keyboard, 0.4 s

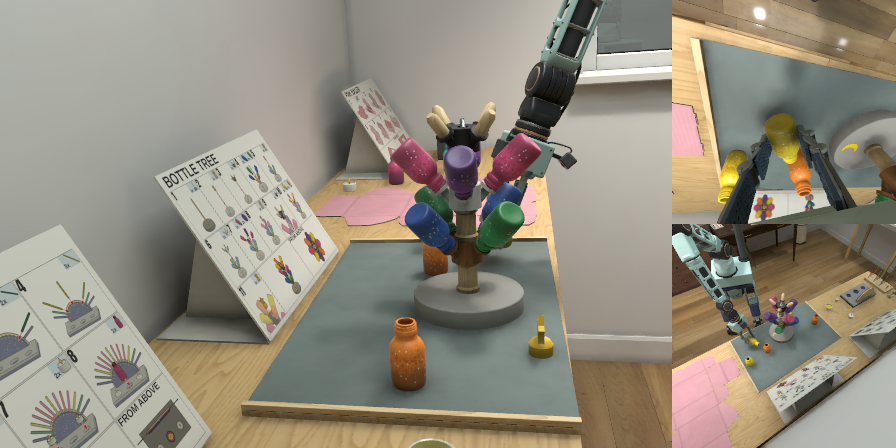R 254 392 1206, -40 91 -8, 22 1 -98, 43. Base. Camera 458, -2 28 96, 100 8 0

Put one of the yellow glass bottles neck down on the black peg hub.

> d7 r63 s18 i6 q4 l5 x10
